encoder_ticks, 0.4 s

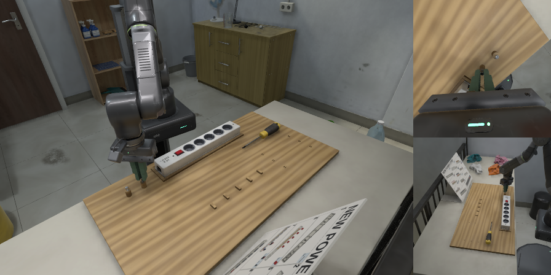R joints 20 39 95 0 47 15, 466 -221 64, 0 0 -100, -58 -82 0, 8. Torso joints 424. Base. Camera 1012 -306 556, -71 41 -58, 52 86 -3
2280,2487,3127,2048,2579,2218,8,424,0,0,2048

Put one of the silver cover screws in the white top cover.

2267,2433,3121,2047,2640,2101,0,424,0,0,2048
